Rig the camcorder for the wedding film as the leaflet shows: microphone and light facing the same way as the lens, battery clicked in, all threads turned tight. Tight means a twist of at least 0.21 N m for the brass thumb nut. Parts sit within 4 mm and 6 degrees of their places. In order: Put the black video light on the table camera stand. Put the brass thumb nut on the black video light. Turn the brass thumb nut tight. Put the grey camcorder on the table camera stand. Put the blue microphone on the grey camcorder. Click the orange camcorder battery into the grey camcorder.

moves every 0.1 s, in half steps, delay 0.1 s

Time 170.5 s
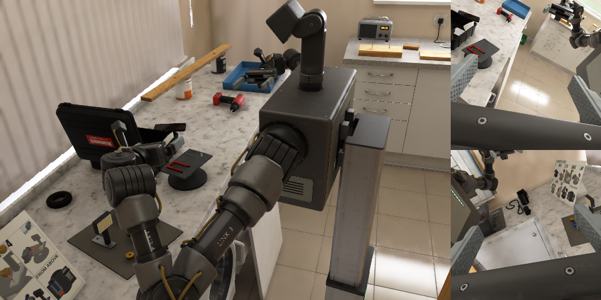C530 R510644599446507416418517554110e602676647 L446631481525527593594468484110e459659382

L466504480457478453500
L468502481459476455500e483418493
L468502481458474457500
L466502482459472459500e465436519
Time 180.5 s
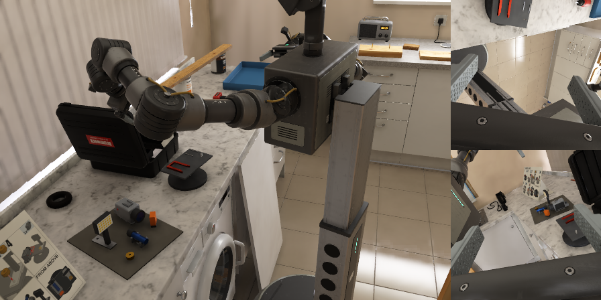C530 R537643673435507425426517566110e635676708 L424635548527573563540432562110e454603466

R503500503 L499500504 B500500507
hold
hold
hold
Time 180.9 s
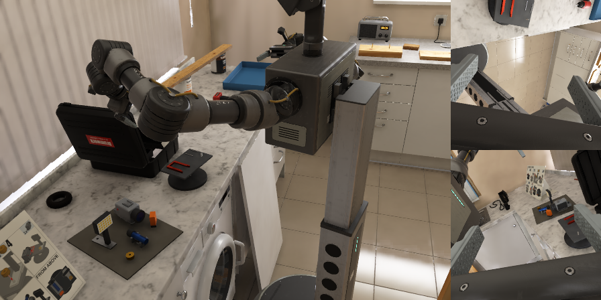C530 R536644673436507424426517565110e633676708 L425635546526573563539432562110e455603465

hold
hold
L490520493498498499460
L475542487495494496460e497500503
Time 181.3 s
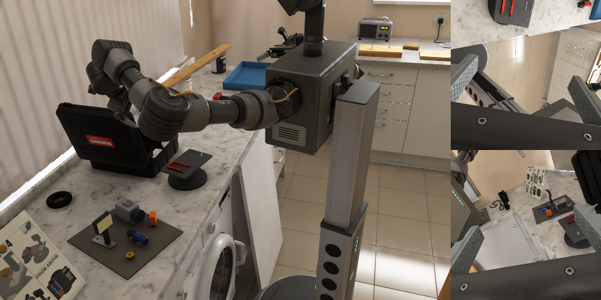C530 R536643673436507424426517565110e633676708 L424637546526573563539432563110e455603465

L453566476484482489460e489492516
L436578468473470484460
L426588460464460481461
L427586458462454481500
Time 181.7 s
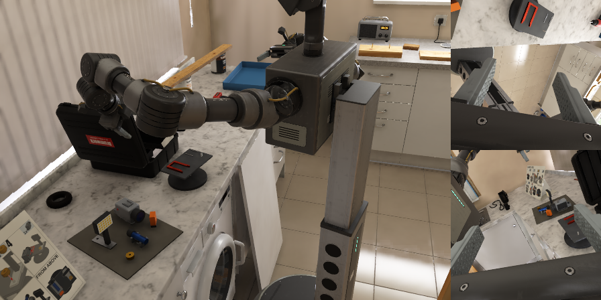C530 R536643673435507424426517565110e633676708 L412652539523580555519441579055e451602471

L430582460461448483500
L436578463461446485500
L439578464460446487500
L441580465462444489500
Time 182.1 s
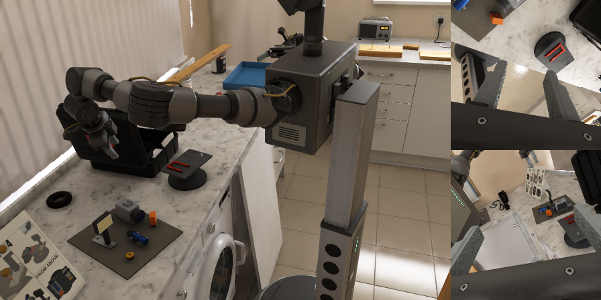C530 R536643673435507424426517565110e633676708 L398669531516591538480465592045e444602481

L447582468464442494500
L450586471466442497500
L454594472467440499500
L460600474468440501500
